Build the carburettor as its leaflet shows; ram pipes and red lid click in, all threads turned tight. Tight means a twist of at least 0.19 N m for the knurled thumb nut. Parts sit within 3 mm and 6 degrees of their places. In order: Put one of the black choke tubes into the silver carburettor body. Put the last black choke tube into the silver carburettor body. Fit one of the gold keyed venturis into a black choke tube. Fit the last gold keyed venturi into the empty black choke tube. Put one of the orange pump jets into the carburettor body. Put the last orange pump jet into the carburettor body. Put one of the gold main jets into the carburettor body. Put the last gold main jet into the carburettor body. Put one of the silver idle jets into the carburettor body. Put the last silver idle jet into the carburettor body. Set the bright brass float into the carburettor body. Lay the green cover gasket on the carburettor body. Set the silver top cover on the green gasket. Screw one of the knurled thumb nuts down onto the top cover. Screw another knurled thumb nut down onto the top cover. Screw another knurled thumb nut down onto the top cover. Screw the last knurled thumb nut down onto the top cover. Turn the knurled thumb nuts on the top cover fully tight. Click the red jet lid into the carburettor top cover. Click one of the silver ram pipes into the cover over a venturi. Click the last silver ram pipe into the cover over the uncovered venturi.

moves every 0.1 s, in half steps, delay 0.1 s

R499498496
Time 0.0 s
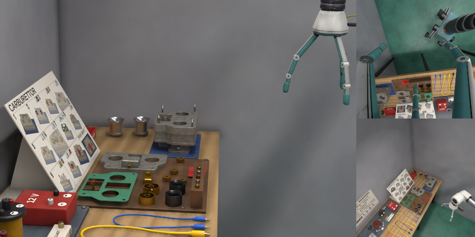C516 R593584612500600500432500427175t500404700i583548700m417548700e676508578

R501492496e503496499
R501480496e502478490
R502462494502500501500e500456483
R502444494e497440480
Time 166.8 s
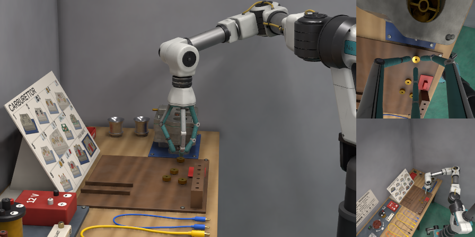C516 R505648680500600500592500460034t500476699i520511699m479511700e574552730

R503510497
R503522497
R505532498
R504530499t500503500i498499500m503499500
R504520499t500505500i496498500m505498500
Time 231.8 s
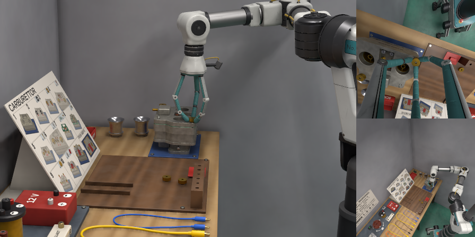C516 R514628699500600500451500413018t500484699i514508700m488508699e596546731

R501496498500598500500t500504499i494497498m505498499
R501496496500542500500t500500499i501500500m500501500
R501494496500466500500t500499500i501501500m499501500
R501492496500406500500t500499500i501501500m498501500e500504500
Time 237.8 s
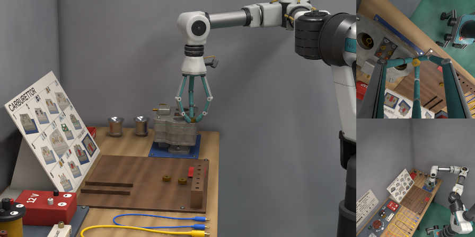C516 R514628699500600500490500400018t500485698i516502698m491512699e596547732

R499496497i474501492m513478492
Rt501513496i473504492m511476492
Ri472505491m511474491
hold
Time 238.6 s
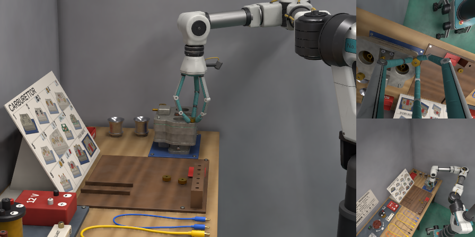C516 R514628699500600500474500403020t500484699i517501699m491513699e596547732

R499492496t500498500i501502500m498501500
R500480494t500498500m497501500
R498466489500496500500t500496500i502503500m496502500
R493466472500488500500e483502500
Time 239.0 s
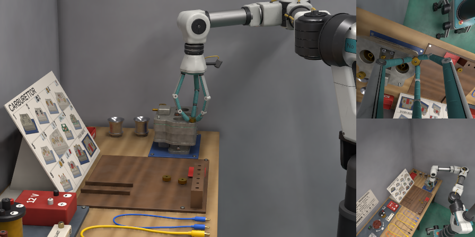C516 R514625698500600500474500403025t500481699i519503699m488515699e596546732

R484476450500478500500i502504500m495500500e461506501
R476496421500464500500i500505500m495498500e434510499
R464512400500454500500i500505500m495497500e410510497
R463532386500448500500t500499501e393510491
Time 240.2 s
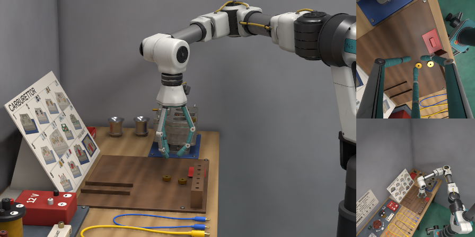C516 R496643647500600501554500416033t500477700i520511700m480511699e544552719

R489540453497480501500
R497526480497490501500
hold
hold
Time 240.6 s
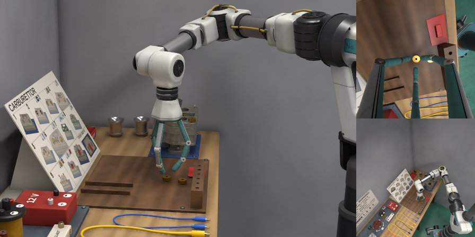C516 R494648641500600500561500421033t500477700i520511700m480511699e538554715

hold
hold
R503498499
R504498499
R504498501
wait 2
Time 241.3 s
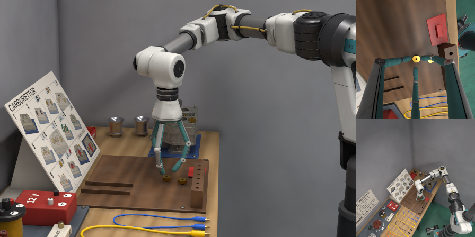C516 R494648641500600500561500421033t500477700i520511700m480511699e538554716

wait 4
R505510498
R507522498
R507532498
R507530498t500503500i497499500m502499501
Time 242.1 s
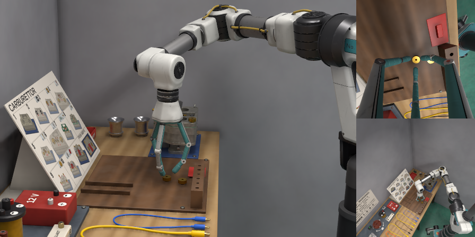C516 R495651641500600500561500421033t500477700i520511700m480511699e538554715

R504520499t500505500i495498500m504498501
R504510499t500505500i495498500m504498500
Rt500505500i495497500m505497500
Rt500505500i495497500m505497500
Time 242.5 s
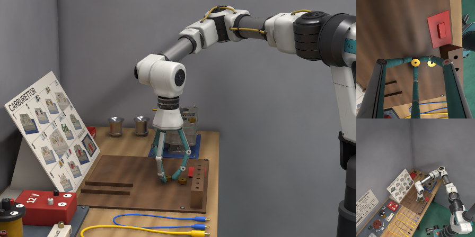C516 R495655641500600500561500421023t500482700i516509700m484509700e537555715

Rt500501500i499499500m501500500
Rt500505498i493496497m506496497
Rt500509496i487493494m512493494
Rt500513495i483491493m517490493
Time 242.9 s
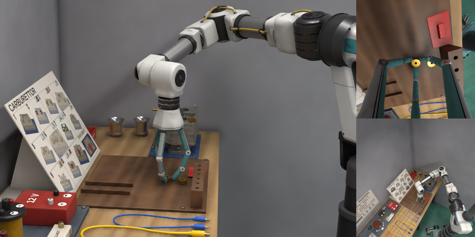C516 R495655641500600500561500421020t500484700i514508700m485509700e537555715

R503490499
R502482501500498500500i485492494
R502472507500488500500t500511497
R501466515502472501500
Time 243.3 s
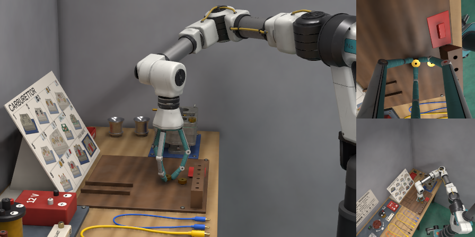C516 R495653641500600500562500422018t500486699i513507699m485509699e538554715

R500464528502450501500
R498466540500430500500
R497468550500416500500
R495470554500408500500e545492527
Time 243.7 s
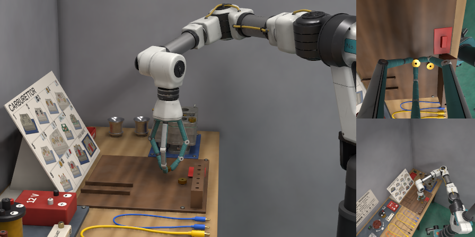C516 R494648647500600500583500445018t500486699i513507699m485509699e543552719

R495468554502404501500e544496525
R495468554502404501500e545496523
R495468554502404501500e543496522
R497470554500404500500i484493494
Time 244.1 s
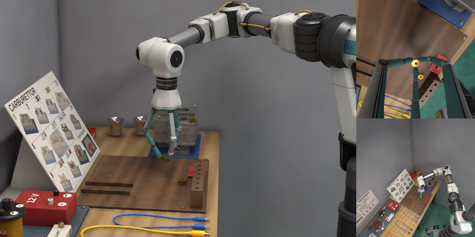C516 R493643656500600500600500499018t500486699i513507699m485509699e551552723

R497470554500404500500
R496470556500404500500
R496468556502404501500
R497468554502404501500
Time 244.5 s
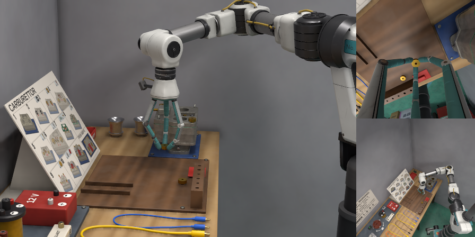C516 R492638667500600500584500554018t500486699i513508699m485509699e558550726

R495468554502404501500
R495470554500404500500e531498509
R496468556500404500500e533502510
R497468554500404500500e531502509
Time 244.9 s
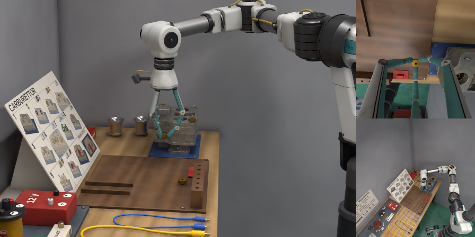C516 R491633676500600500540500591018t500486699i513508699m485509699e564549728

R497468554502404501500e529498508
R497470554502404501500e525500507
R495470554502404501500
R495468554500404500500
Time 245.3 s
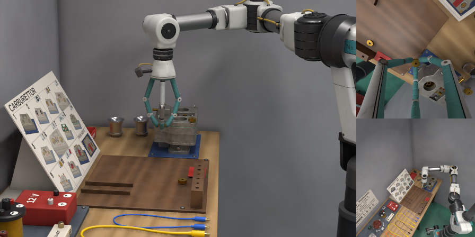C516 R490628686500600500483500599018t500486699i513508699m485509699e569549729

R495470554501404498500
R495468556501404498500
R497468554502404501500e512504502
R495468554502404501500
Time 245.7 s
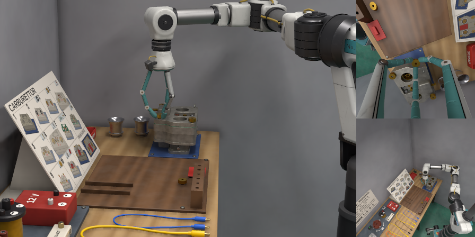C516 R489623696501600500432500573018t500486699i513508699m485509699e572548730

R496470552502408501500
R495474547500414500500
R497486537500432500500
R499496525500452500500
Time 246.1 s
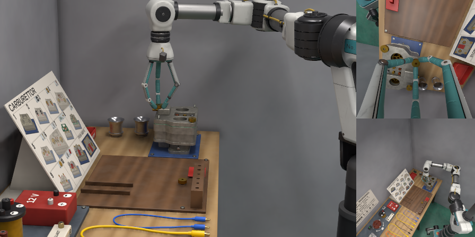C516 R487618705500600500404500527018t500486699i513508699m485509699e574548730

R502502513502474501500t500510497i484494494
hold
hold
hold
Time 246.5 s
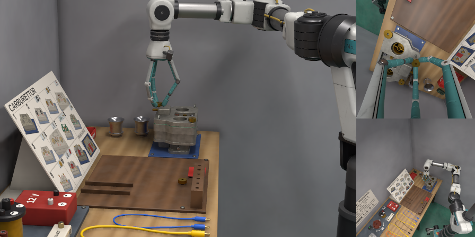C516 R487619708500600500401500511018t500486699i513508699m485508699e575547730

R501496498500500500500
hold
hold
R503498497
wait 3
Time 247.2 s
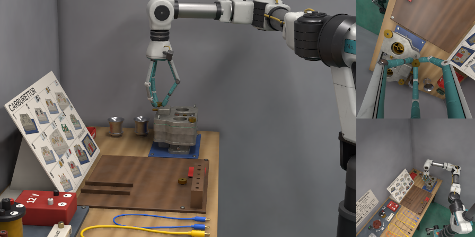C516 R487619708500600500401500511018t500486699i513508699m485508699e574547730

R504506495e498508499
R503516492e498508499
R503526491498500499500e494510500
R504528489
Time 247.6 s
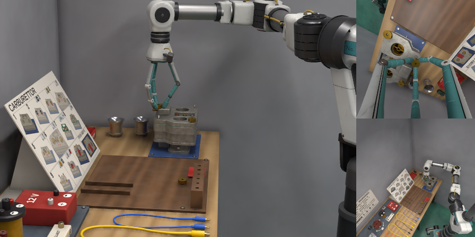C516 R488621707500600500401500511018t500486699i513508699m485508699e574549730

R503524491
R504522495i484493494m517492493
R501516496
R503514499
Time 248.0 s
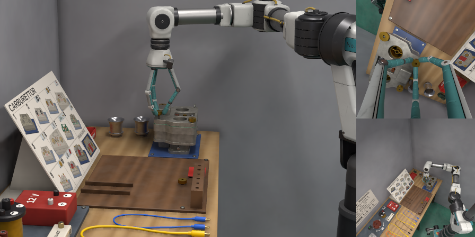C516 R488626706500600500401500511018t500486699i513508699m485509699e574549730

hold
hold
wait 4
R501496496
hold
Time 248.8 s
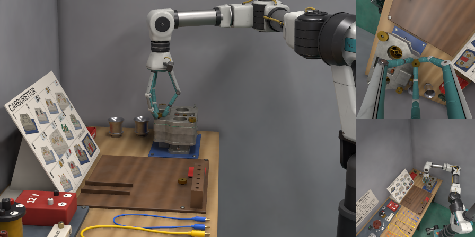C516 R488627707500600500401500511018t500486699i513508699m485509699e574549730

hold
R499496496500548500500
R499496496500598500500e496498499
R499496496500634500500
R499496496500644500500e492506499
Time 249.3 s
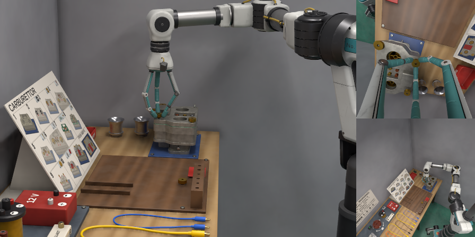C516 R488627706500600500416500554018t500486699i513508699m485509699e574548730

R499496497500646500500
R499496497500646500500
R499498497500646500500e496498499
R499496497500646500500
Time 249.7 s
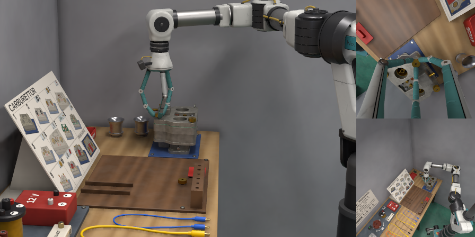C516 R487627706500600500488500599018t500487699i513508699m485511699e573548730

R498496499500646500500m517489494e496504499
R500496500500646500500
R500496500500646500500e492506499
R500496500500646500500t499508497i484494494m516488493
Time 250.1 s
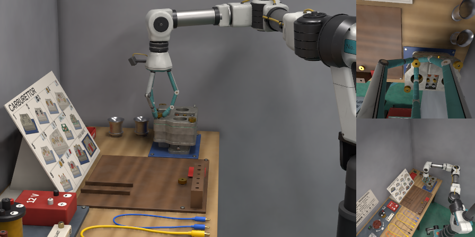C516 R487627707500600500569500572018t500487699i513508699m486511699e573548730

R502496501500646500500
R502498501500646500500e500496500
R502496501500646500500
R502496501500646500500e500502500
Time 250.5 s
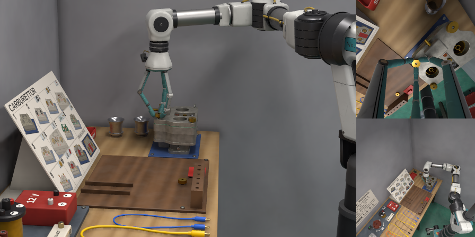C516 R487627707500600500600500492018t500487698i513508699m486510699e573547730

R504496499500646500500t499508498i483495495m516488494
R504496499500646500500e500502500
R505496498500646500500
R503496497500646500500e500500500
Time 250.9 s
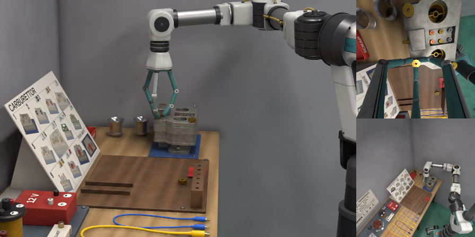C516 R487627708500600500557500418018t500486699i513508699m486510699e574547730

R503498497498646499500
R503498497498646499500e500502500
R503496497500646500500
R504496495500646500500e494506500
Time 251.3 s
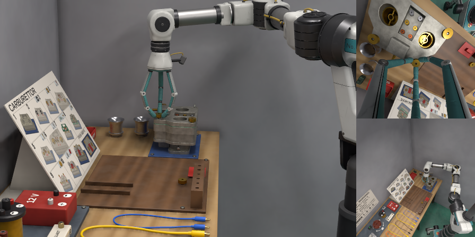C516 R488627707500600499472499404018t500486699i513508699m485509699e575547730

R502496494500646500500t499508497i483496494m516488493
R502498494500638500500t499506498i487497496m512491495
R501496496500598500500t500502500i496499499m504497499
R501494496500542500500t500499500i501500500m500501500
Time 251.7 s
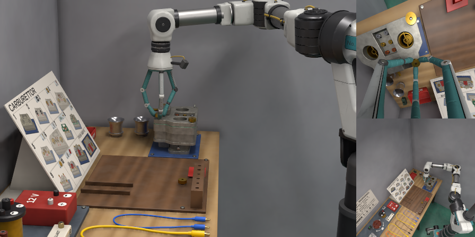C516 R488627707500600500412500453019t500485699i513508699m485509699e574546730

R503492499500466500500i501501500m499501500e498508499
R503492499500406500500t500499500i502502500m499501500e498510499
R503492499500370500500t500498500i502502500m498501500e498506499
R501494498500358500500t500496500i503502500m497502500e498502499
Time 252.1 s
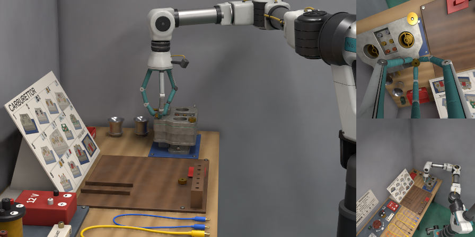C516 R488626707500600500436500423024t500483699i516509700m483511700e575547730

R501496498500354500500
R501498498500354500500t500497500i502501500m499500500e492508499
R501498498500354500500m501499500
R501498496502354501500i501500500
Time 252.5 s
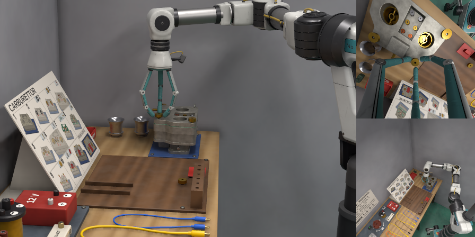C516 R488626707500600499519499402030t500479699i518511700m481511700e574547730

R503498499502352501500e500502500
R501496496499352502500
R503498499500354500500e500506500
R503498499500354500500
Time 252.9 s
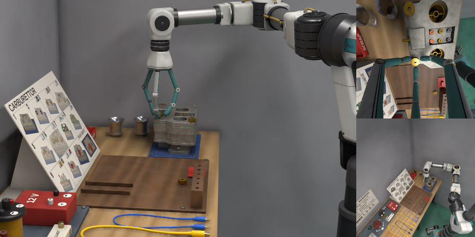C516 R488626707500600499588500453030t500479699i519511700m481511700e574547730

R503498499502354501500e494508500
R501496498500354500500
R501496498499354502500
R501498498500354500500e500502500
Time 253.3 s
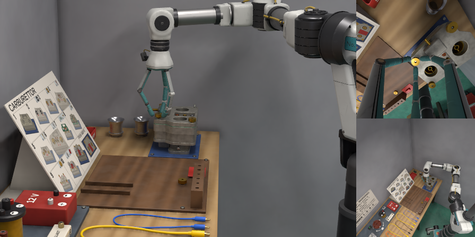C516 R488626707500600500592500539030t500479699i519511700m482511700e574547730

R501498498500354500500
R501496496500352500500e498506499
R501496498500352500500
R503496499499354502500e500506500
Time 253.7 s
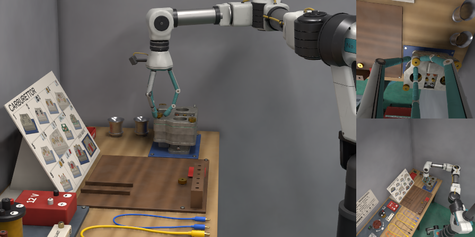C516 R487626707500600500528500596030t500479699i519511700m482511700e574548730

R503496499500354500500
R501498498500354500500e496508501
R501498498500354500500
R501498498500354500500t500502500i497498500m503498500
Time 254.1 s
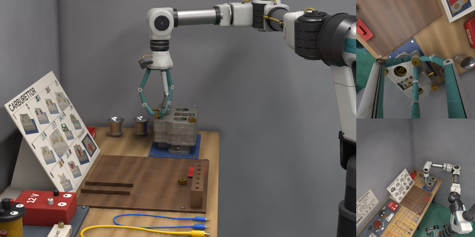C516 R487626707500600500443500582030t500479699i519511700m482511700e574548730

R503502499502354501500t500505500i495497500m504497500e500504500
R503502499500362500500m504497500
R501500498500402500500t500505500i495497500m505497500
R501498498500450500500t500499500i495497500m501500500
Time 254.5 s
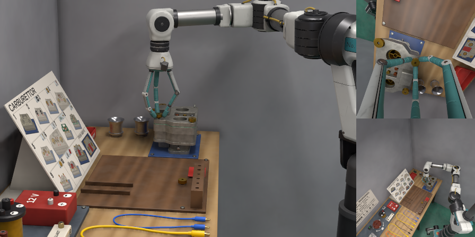C516 R487627707500600500401500516021t500482700i514508700m485508700e574548730

Rt500503499i496497498m504499498
Rt500508497i491494496m510496496
R503498499t500513496i487492494m516493494
hold
Ri487491494
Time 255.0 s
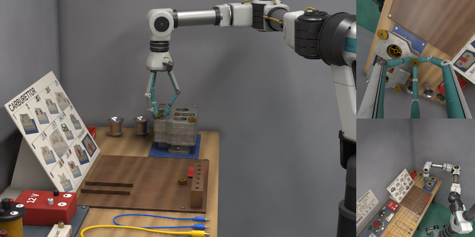C516 R487627707500600500400500509019t500483699i513508700m486507699e574548730

R501496498500526500500m514494495
R501496498500574500500e498502499
R501496496500616500500
R501496496500638500500e500502500
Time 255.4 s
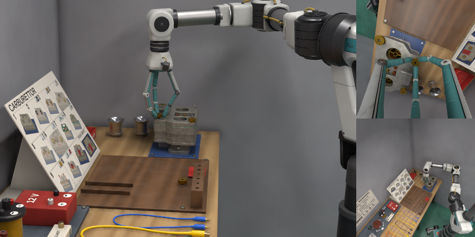C516 R487627707500600500410500543019t500484699i514506699m487509699e574548730

R501496498500644500500i484494495m513489495
R503496499499646502500e500504500
R503496499500648500500i484496495m512487495
R503498499500648500500e496506501
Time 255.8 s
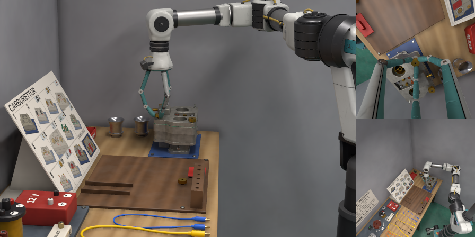C516 R487627707500600500475500597018t500484699i513506699m486509699e574548730

R503498497500646500500
R503498497500646500500t500509497i487497495m511489495
R503498497500646500500t500509497i486496495m512488494e498500499
R503496497500648500500t500510497i484495495m513486494
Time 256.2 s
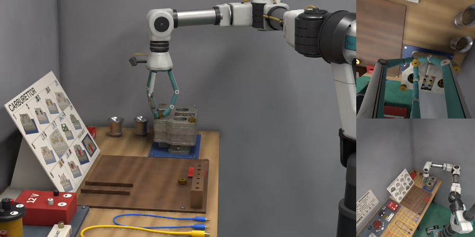C516 R487627707500600500560500580018t500484699i513507699m486509699e574547730

R503496497500646500500t500511497i483495494m514486494e500506500
R503496497500646500500
R502496494500646500500i483495494
R502496494500648500500t500511496e498498499
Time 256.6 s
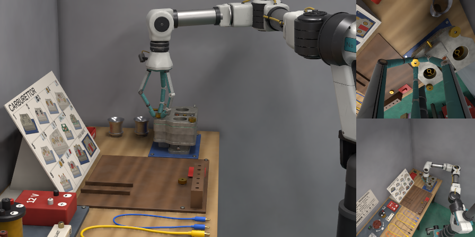C516 R487627707500600500600500504018t500484699i513507699m486509699e574547730

R502496494500646500500
R501496496500646500500e498502499
R501496496500646500500m513485494
R499496496500648500500e494506500
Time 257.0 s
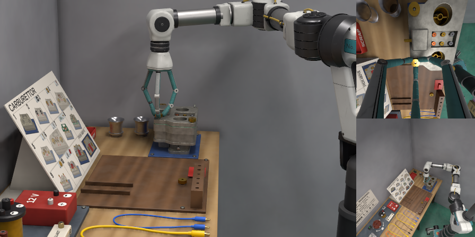C516 R488627707500600500566500425018t500484699i513507699m486508699e574547730

R499496496500648500500
R499496496499646502500
R499498496500646500500e498498499
R499496497500646500500
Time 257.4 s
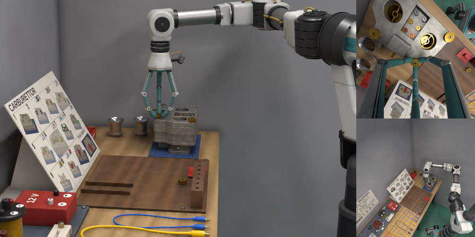C516 R488627707500600500483500401018t500484699i512507699m485507699e574547730

R499496497500646500500i484496494m515487493e492506499
R498496499500646500500
R498496499500620500500t500506498i492498497m507494497
R500496500500574500500t500501500i500499500m500500501
